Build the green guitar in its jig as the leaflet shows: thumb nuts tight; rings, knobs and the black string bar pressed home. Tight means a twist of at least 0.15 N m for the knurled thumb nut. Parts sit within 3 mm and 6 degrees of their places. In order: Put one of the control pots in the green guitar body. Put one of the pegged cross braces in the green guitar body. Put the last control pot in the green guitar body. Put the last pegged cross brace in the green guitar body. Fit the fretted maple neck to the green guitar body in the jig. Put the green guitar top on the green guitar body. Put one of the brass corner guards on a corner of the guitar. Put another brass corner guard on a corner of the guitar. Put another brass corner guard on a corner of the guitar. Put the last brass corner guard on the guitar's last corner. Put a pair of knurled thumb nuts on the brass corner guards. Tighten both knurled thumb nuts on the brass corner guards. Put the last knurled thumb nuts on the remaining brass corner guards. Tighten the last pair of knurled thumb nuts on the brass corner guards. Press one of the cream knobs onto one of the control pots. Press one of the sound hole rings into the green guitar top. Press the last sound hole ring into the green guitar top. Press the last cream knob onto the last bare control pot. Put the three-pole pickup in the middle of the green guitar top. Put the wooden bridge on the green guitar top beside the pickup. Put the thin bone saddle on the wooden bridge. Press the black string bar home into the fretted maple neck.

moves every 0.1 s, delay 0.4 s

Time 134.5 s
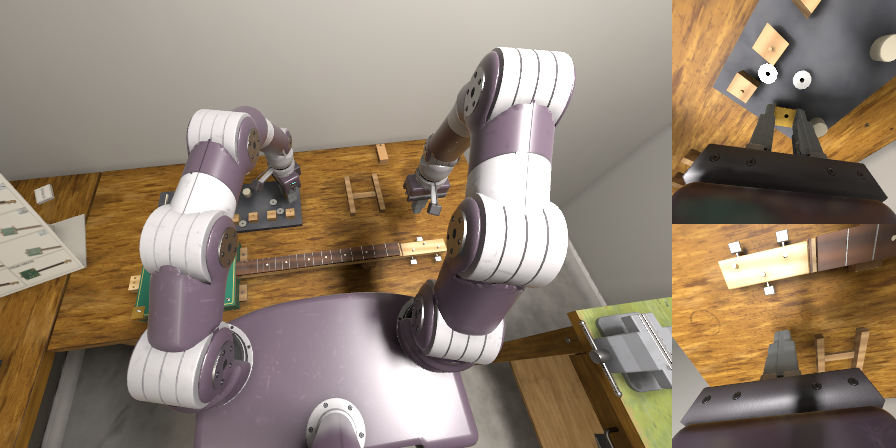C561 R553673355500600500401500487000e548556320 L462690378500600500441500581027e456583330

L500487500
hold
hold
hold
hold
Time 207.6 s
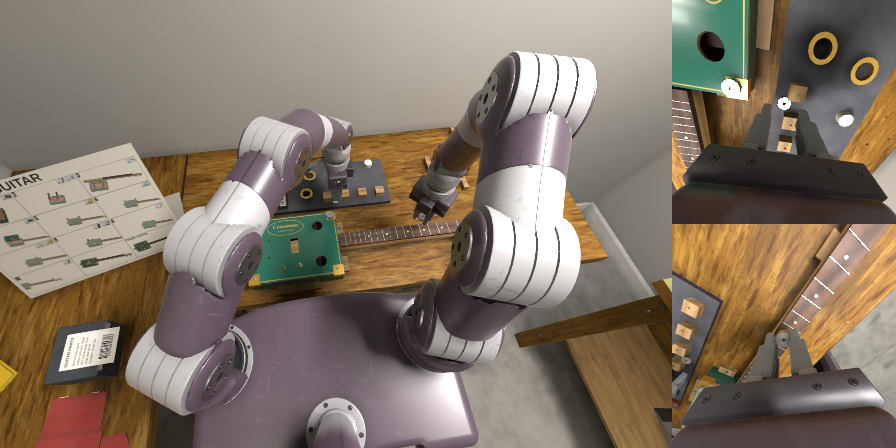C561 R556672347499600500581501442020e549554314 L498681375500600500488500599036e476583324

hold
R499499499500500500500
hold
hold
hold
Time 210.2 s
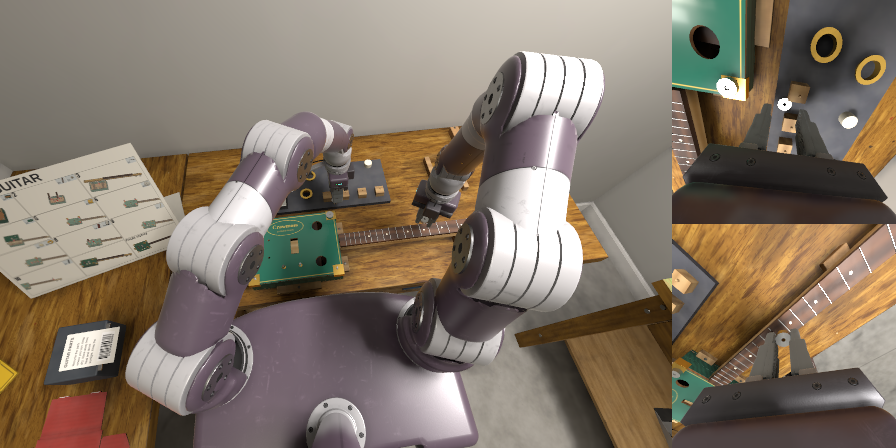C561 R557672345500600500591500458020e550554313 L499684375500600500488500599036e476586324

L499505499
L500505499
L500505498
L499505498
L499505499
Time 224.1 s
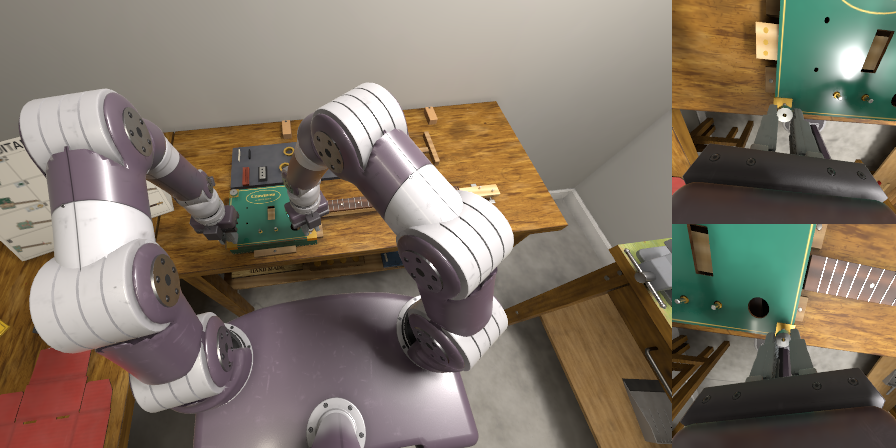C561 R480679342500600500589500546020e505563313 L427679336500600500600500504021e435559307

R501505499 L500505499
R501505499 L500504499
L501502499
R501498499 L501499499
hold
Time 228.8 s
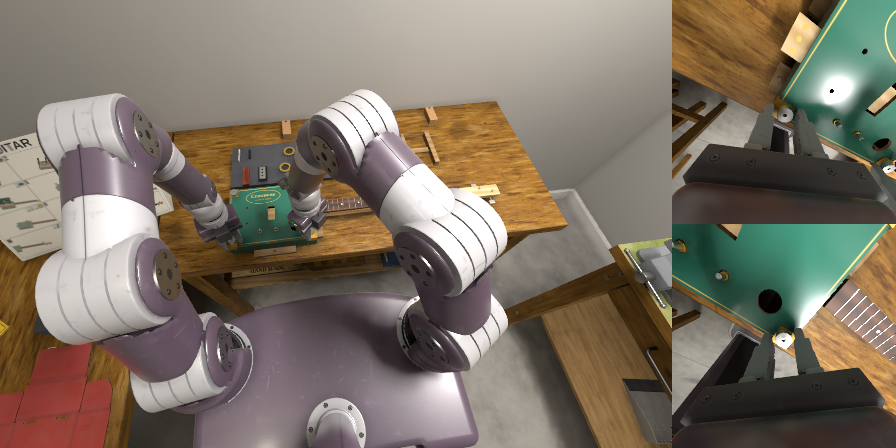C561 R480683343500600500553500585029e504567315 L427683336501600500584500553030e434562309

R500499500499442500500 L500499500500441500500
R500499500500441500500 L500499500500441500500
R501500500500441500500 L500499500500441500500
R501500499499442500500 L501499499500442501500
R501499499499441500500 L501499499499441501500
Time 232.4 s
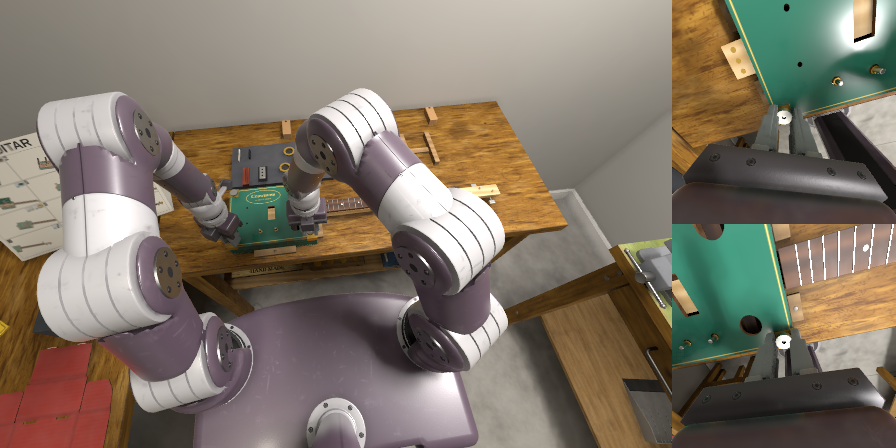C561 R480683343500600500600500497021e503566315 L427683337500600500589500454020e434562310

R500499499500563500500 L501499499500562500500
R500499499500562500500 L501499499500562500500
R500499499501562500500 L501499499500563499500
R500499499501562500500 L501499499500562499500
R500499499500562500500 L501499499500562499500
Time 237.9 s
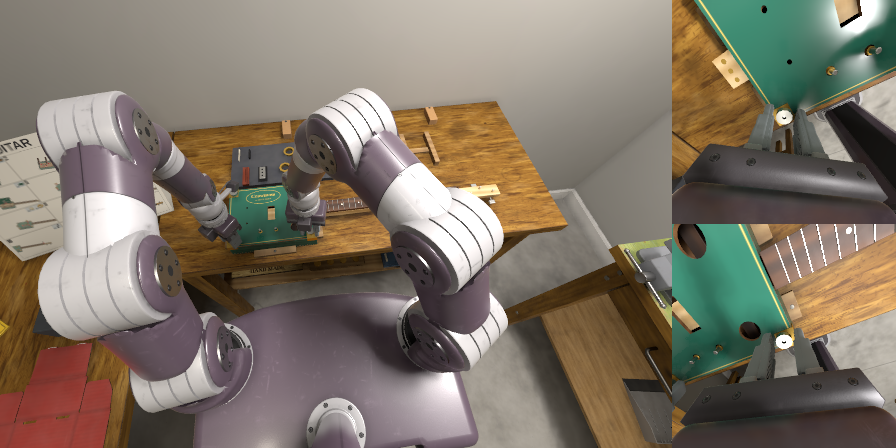C561 R480683343500600500600500500029e503567315 L427683337500600500590500456030e434562310

hold
hold
R501499499500525500500 L501499499500525500500
R501499499501550500500 L501499499500550500500
R501499499501561500500 L501499499500561500500
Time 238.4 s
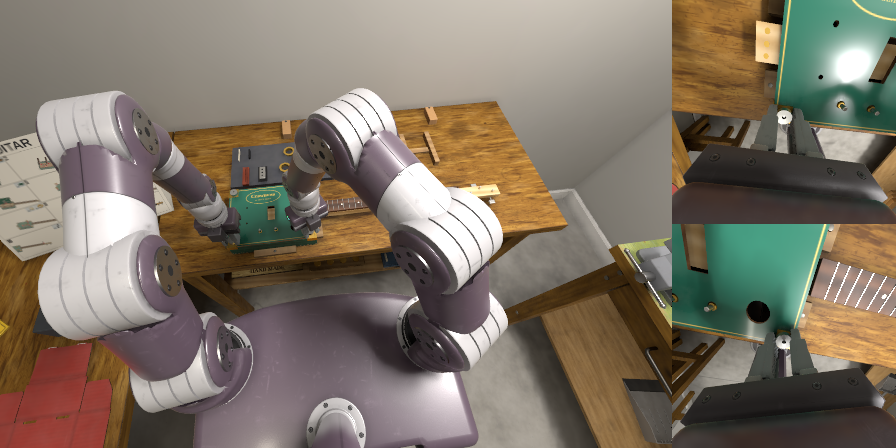C561 R480683343500600500586500551021e503567315 L427683337500600500600500509021e434562310

R501499499500561500500 L501499499500562499500
R501499499500562500500 L501499499500562499500
R501499499500562500500 L501499499500562499500
R501499499500562500500 L501499499500562499500
R501499499500562500500 L501499499500561499500
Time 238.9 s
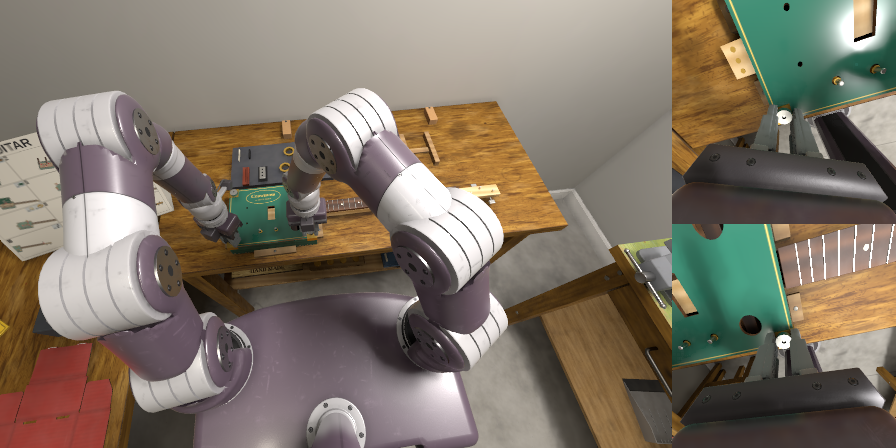C561 R480683343500600500600500497021e503566315 L427683337500600500589500454021e434562310

R501499499501562500500 L501499499500562499500
R501499499501563500500 L501499499500563500500
R501499499500562500500 L501499499500562500500
R501499499500563500500 L501499499500563500500
R501499499500562500500 L501499499500562499500
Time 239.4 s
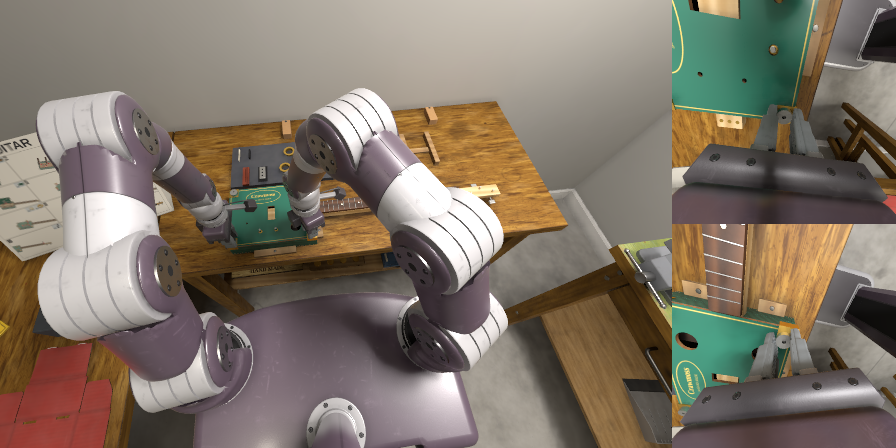C561 R480683343500600500542500409021e503567315 L427683337500600500499500400021e434562310

R501499499500562500500 L501499499500562499500
R501499499500561500500 L501499498500562499500
R501499499501562500500 L501499498501562500500
R501499499501562500500 L501499498501562499500
R501499499500562500500 L501499498500562500500
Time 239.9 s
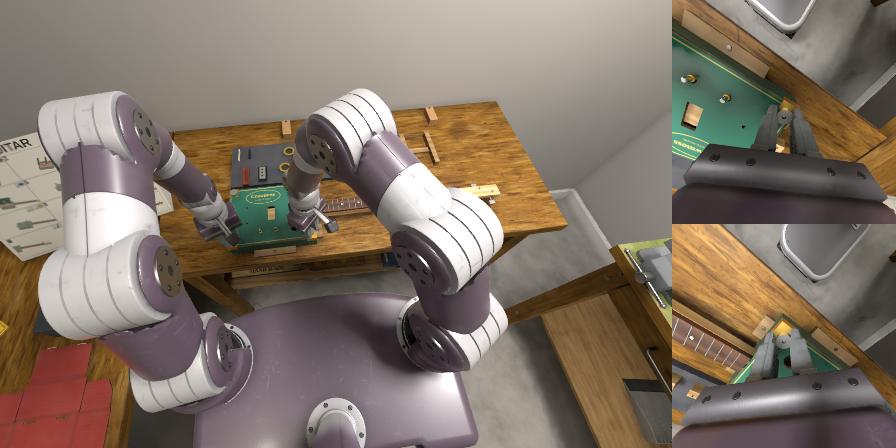C561 R480683343500600500436500423021e503567315 L427683337500600500409500459021e434562310

R501499499500562500500 L501499499500562500500
R500499499500563500500 L501499499500563500500
R500499499501562500500 L500499499500562500500
R500499499501562500500 L500499499500562500500
R500499499500561500500 L500499499500561499500
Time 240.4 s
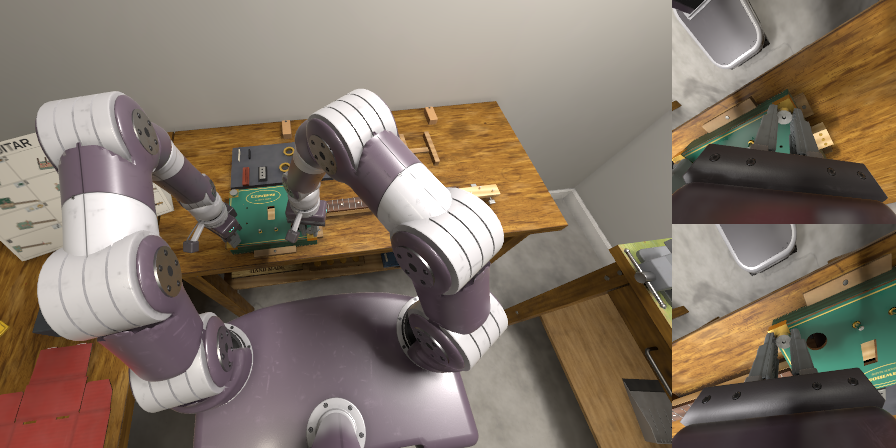C561 R480683343500600500403500523021e503567315 L427683337500600500422500563021e434562310

R500499499501562500500 L501499499500562499500
R500499499501563500500 L501499499500563500500
R500499499501560501500 L501499499501560500500
R500499499501545501500 L501499499501545499500
R500499499500528500510 L501499499500527499510
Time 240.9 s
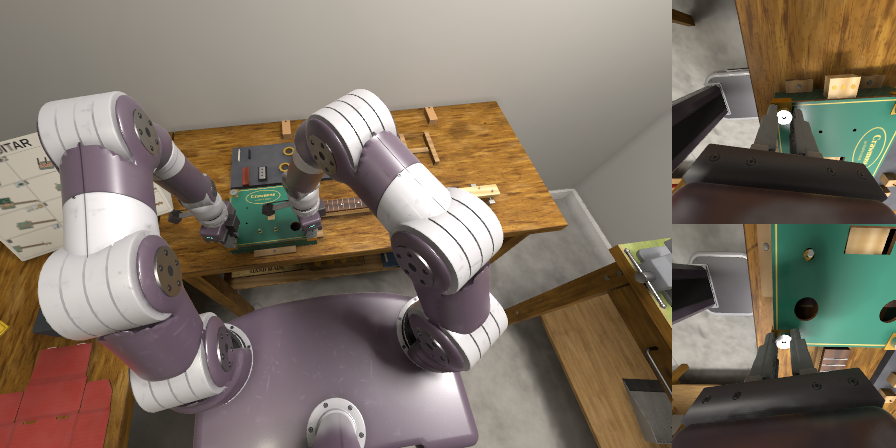C561 R480683343500600500478500598021e503567315 L427683337500600500523500597021e434562310

R500499499500513500508 L501499499500512500508
R501499499500505500500
hold
R501499499500496500500 L501499499500495500500
R501499500500476500500 L500499500500476500500
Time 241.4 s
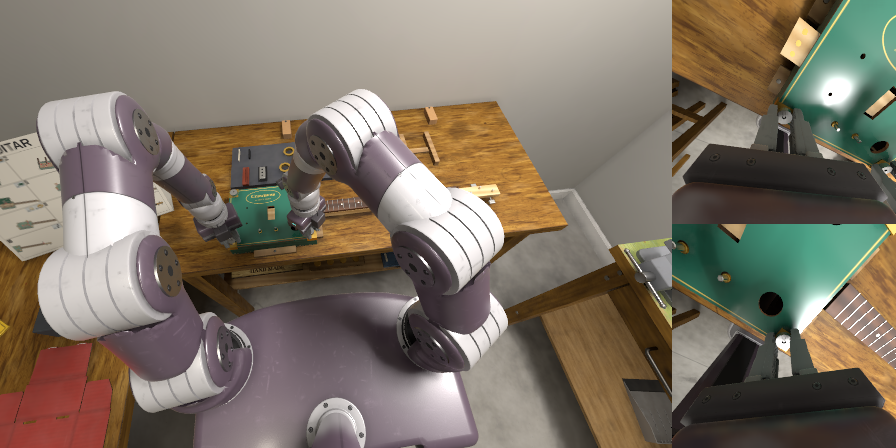C561 R480683343500600500561500579025e503567315 L427683337500600500589500545022e434562310

R501499500500455500500 L500499500500455500500
R501500499500444500500 L501499499500444501500
R500500499500440500500 L501499499500441501500
R501499499500441500500 L501499499500441501500
R501499499500441501500 L501499499500441500500
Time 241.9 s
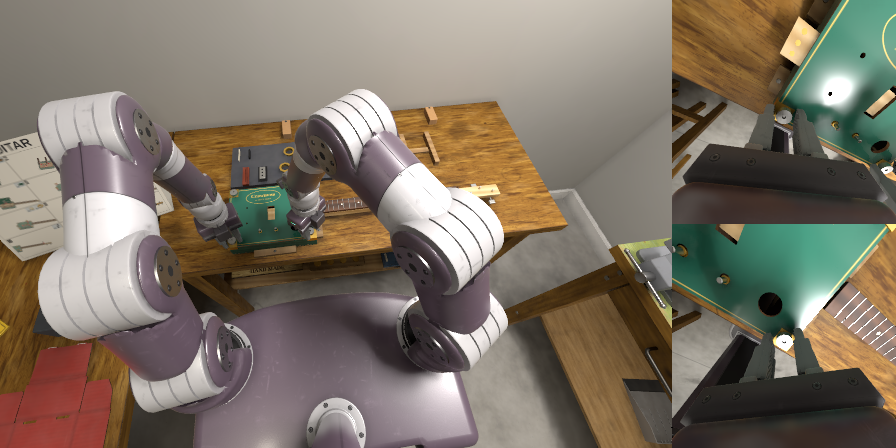C561 R480683343500600500554500584029e503567315 L427683337500600500584500554029e434562310

R501499499499441501500 L501499499500441500500
R501499499499441500500 L501499499500441501500
R501499499500441500500 L501499499499441501500
R501499499500441500500 L501499499499441500500
R501499499500441500500 L501499499500440500500
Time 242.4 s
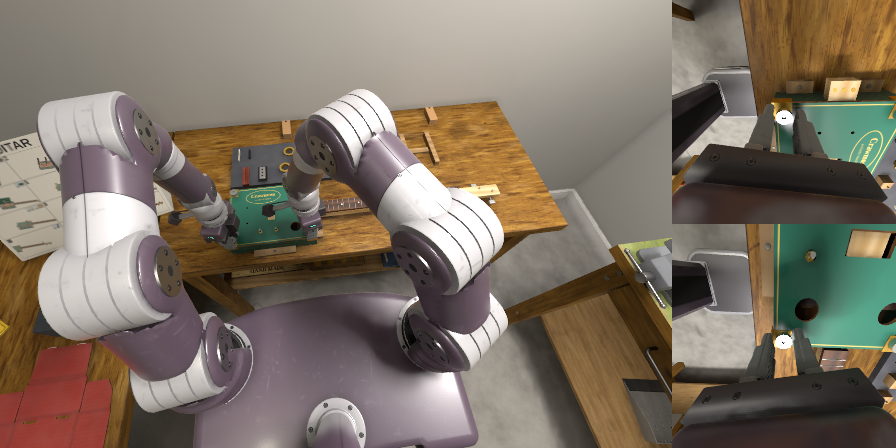C561 R480683343500600501455500589029e503567315 L427683337500600500497500600029e434562310

R500499500500441500500 L501499499500441501500
R501500499500440500500 L501499499500441501500
R501500499500441500500 L501499499500442500500
R501499499500442500500 L500499499500442500500
R500499499500441500500 L500499499500440500500
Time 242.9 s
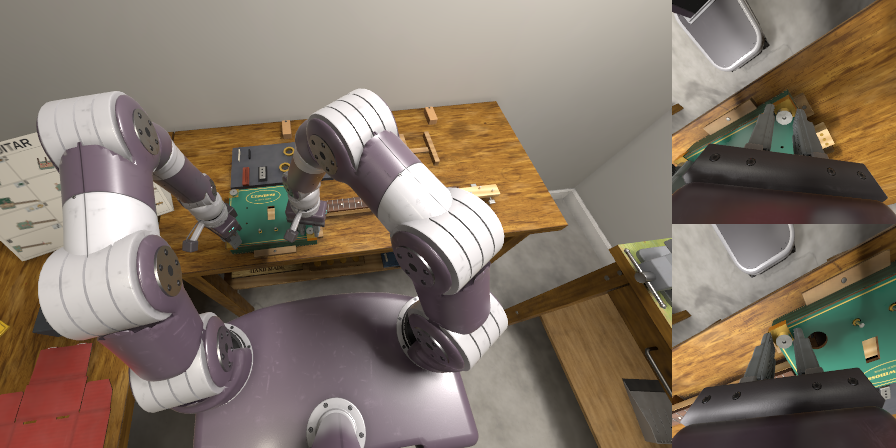C561 R480683343500600500400500505029e503567315 L427683337500600500412500547029e434562310

R501499499500441500500 L501500500500440501500
R501499499500441500500 L501499500500441501500
R501499500500441500500 L501499499500442500500
R501499500500441500500 L501499499500441500500
R501499499500442500500 L501499499500441500500
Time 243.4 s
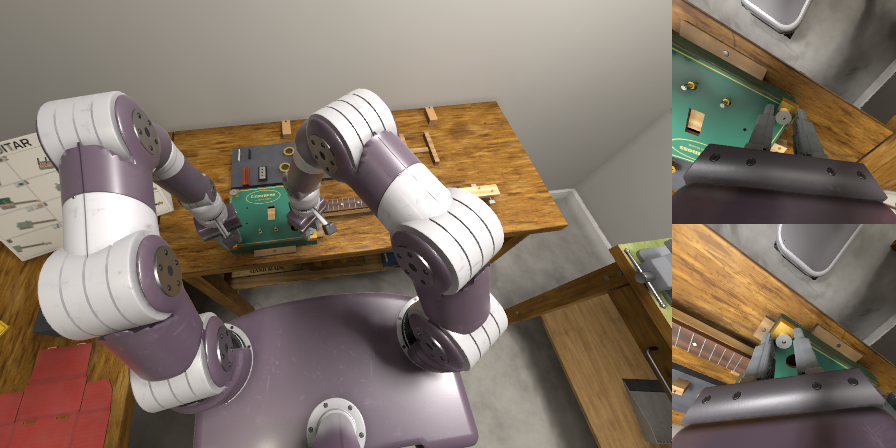C561 R480683343500600500447500415029e503567315 L427683337500600500416500445029e434562310

R501499499500441500500 L501499499500441501500
R501499499500441500500 L501499499500441501500
R501499499500441500500 L501499499500441501500
R501500499500441500500 L501499499500441500500
R501500499500441500500 L501499499500442500500
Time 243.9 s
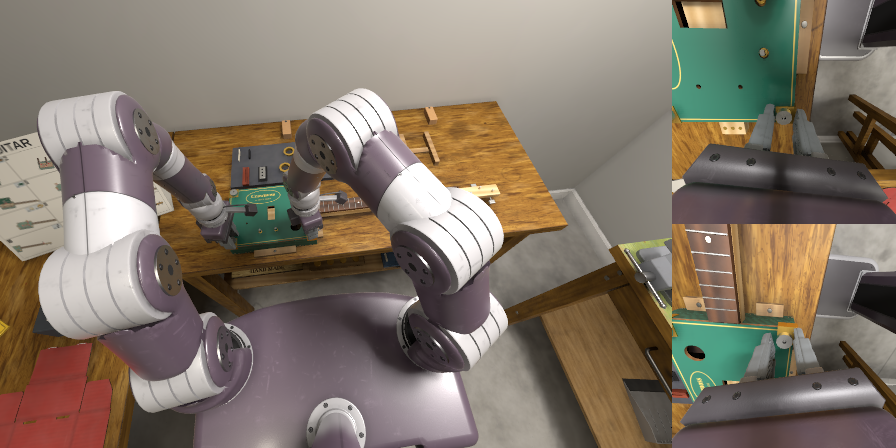C561 R480683343500600500548500412029e503567315 L427683337501600500507500400029e434562310

R500499499500441500500 L501499499500441501500
R500499499500445501471 L501499499500445501471
R501499499500464501500 L501499499500464501500
L500499500500486500500
R501499499500498500500 L501499499500498500500
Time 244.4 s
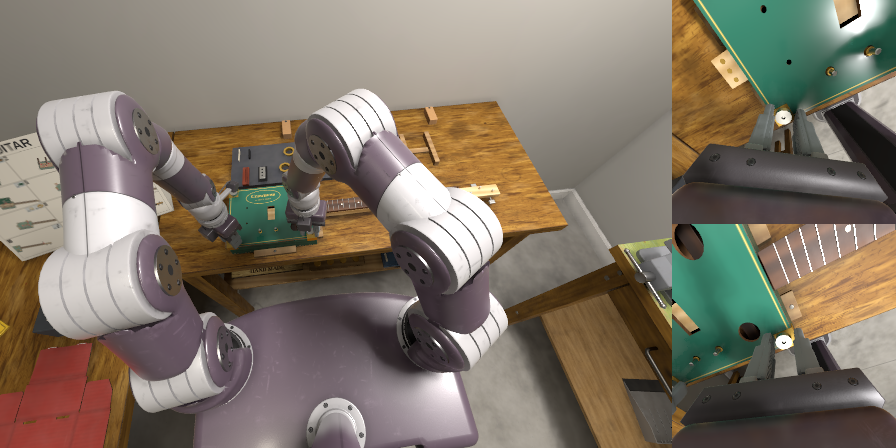C561 R480683343500600500600500499029e503567315 L427683337501600500590499457029e434562310

hold
hold
R501499499500525500500 L501499499500525500500
R501499499500550500500 L501499499500550500500
R501499499500562500500 L501499499500562500500
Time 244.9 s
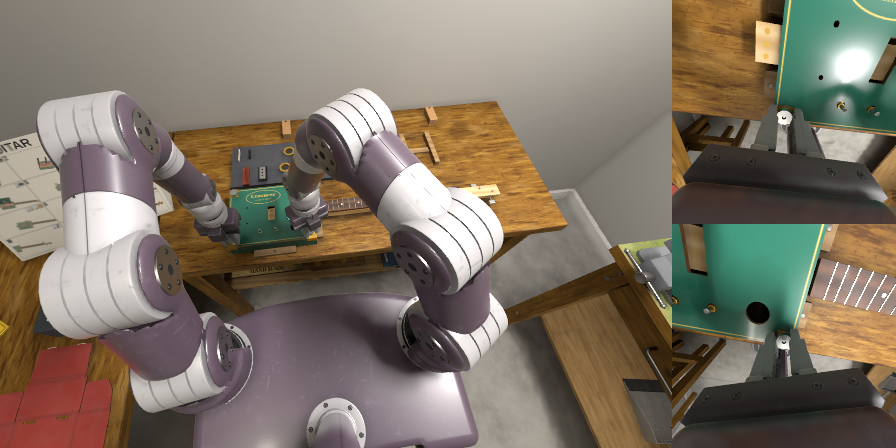C561 R480683343500600500587500550019e503567315 L427683337500600500600500509021e434562310

R501499499500562500500 L501499499500562499500
R501499499500562500500 L501499499500562499500
R501499499501561500500 L501499499500561499500
R500499499501561500500 L501499499500561499500
R500499499500562500500 L501499499500562499500
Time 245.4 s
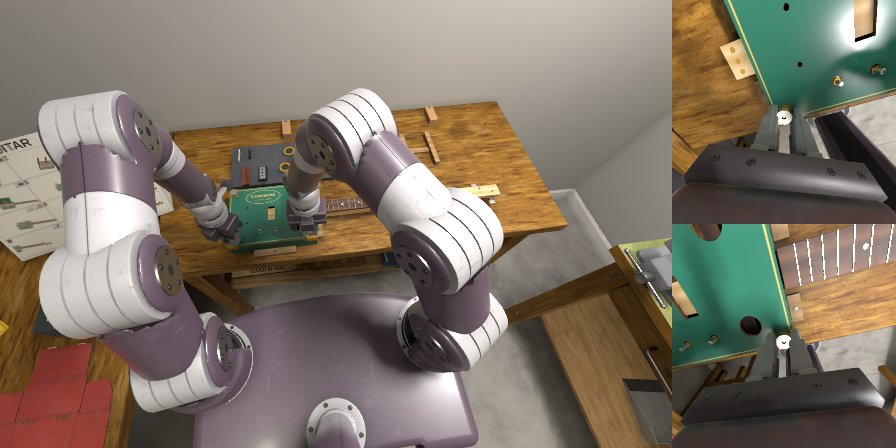C561 R480683343500600500600500495019e503567315 L427683337500600500589500454021e434562310

R500499499500563500500 L501499499500563499500
R500499499500563500500 L501499499500563499500
R500499499500562500500 L501499499500562499500
R500499499500561500500 L501499499501561499500
R500499499501563500500 L501499499501562499500
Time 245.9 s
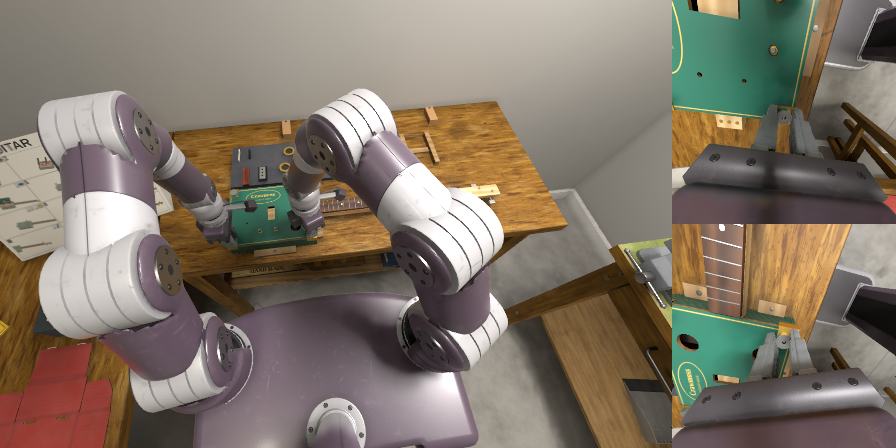C561 R480683343500600500541500409019e503567315 L427683337500600500498500400021e434562310

R500499499501563500500 L501499499500563500500
R500499500501562500500 L501499499500563500500
R500499500500562501500 L501499499500563500500
R500499500501563501500 L501499499500562499500
R501499500501562500500 L501499499500562499500
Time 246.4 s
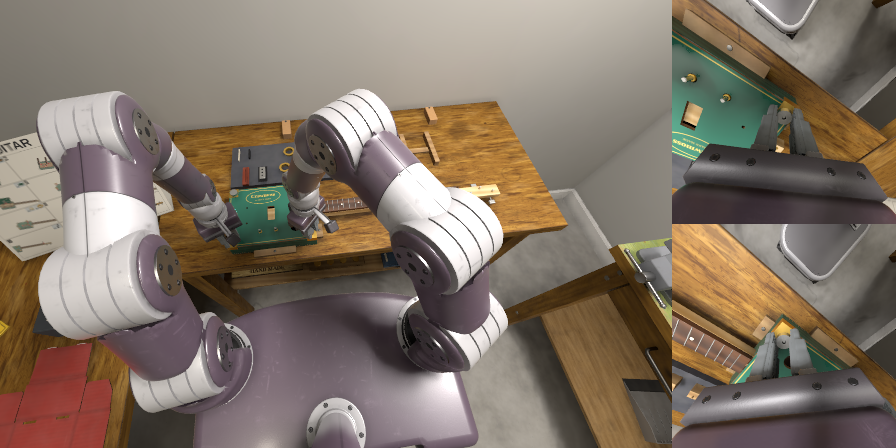C561 R480683343500600500435500424019e503567315 L427683337500600500409501458021e434562310

R501499500501562500500 L501499499500562499500
R501499499501562500500 L501499499500562500500
R501499499501562500500 L501499499500562500500
R501499499501562500500 L501499499500562500500
R501499499501562500500e500500501 L501499499501562499500e500502497
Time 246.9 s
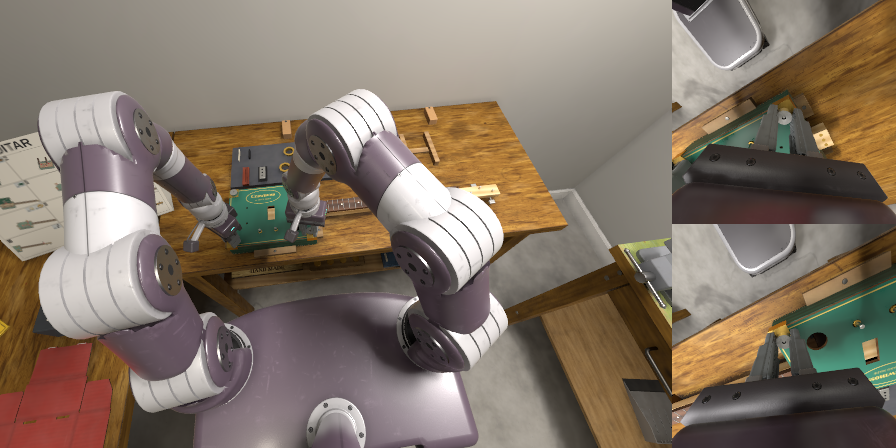C561 R480683343500600500403500525019e503567315 L427683337500600500423500564021e434562311

R501499499501562500500 L501499499501562499500
R501499499501562500500 L500499499501562499500
R501499499501558500500 L500499499500559500500
R501499499500482500500 L501499499500482500500
hold
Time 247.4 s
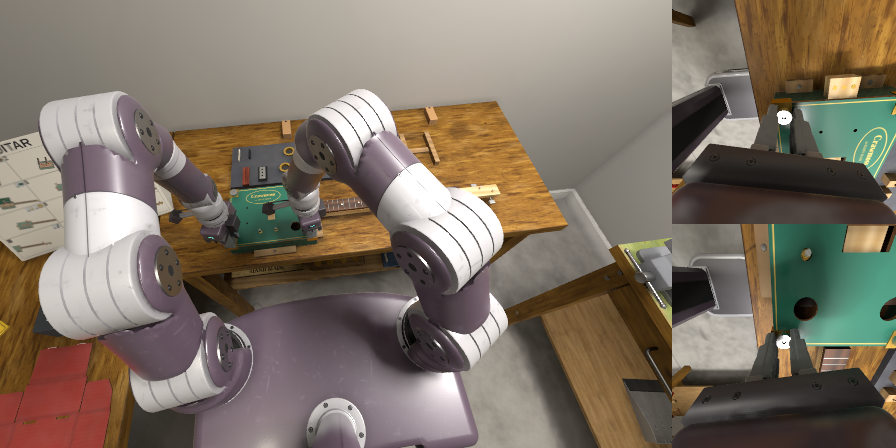C561 R480683343500600500480500598019e503567315 L427683337500600500523500597021e434562310

hold
hold
hold
R501499499500515500500 L502499499500515500500
R501499499500530500500 L502499499500530500500
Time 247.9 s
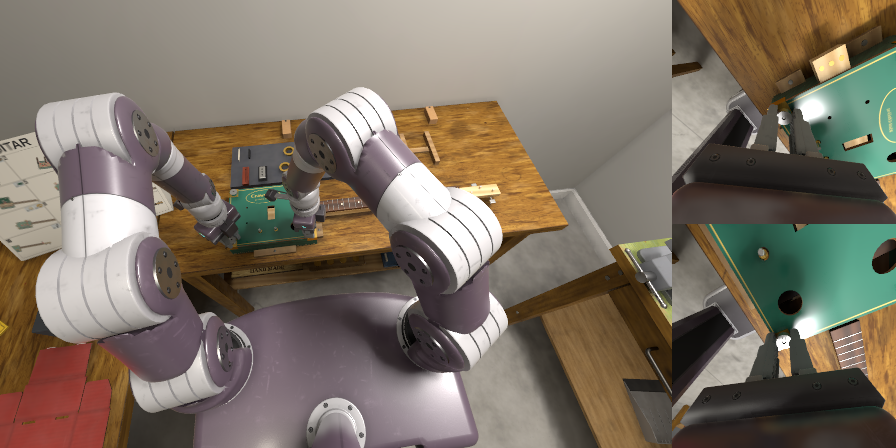C561 R480683343500600500509500600019e503566315 L427683337501600500549499587020e434562309

R501499499500537500500 L501499499500537500500
R501499499500534500500 L501499499500533500500
R501499499500522500500 L501499499500522500500
hold
hold
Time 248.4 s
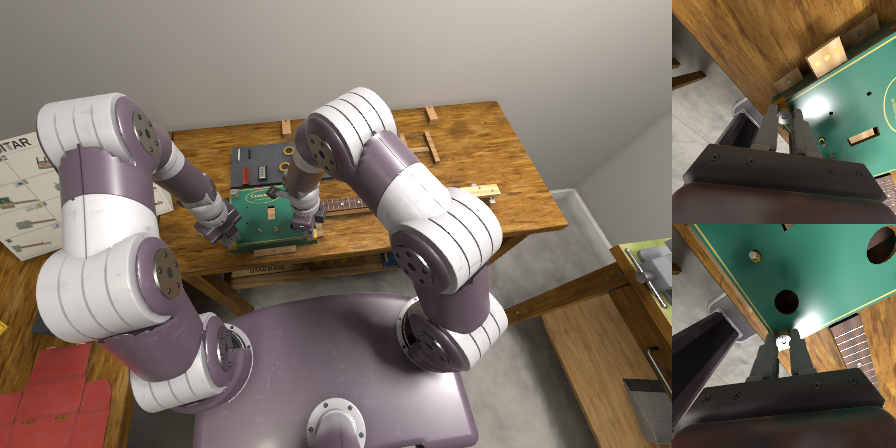C561 R480683343500600500528500596019e503566315 L427683337500600500565500576020e434562310

hold
R501499499500501500510 L501499499500501500510
hold
hold
hold
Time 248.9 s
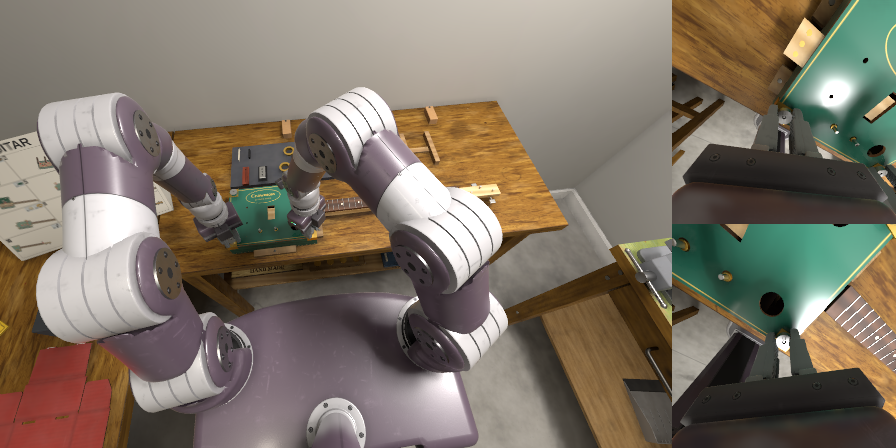C561 R480683343500600500557500582019e503566315 L427683337500600500586500552020e434562310

R501499499500487500500 L501499500500487500500
R501499499500463500500 L501499500500464500500
R501499499500446500500 L500499499501446501500
R500499499500440501500 L500499499501440501500
R500499499500440501500 L501499499500439501500
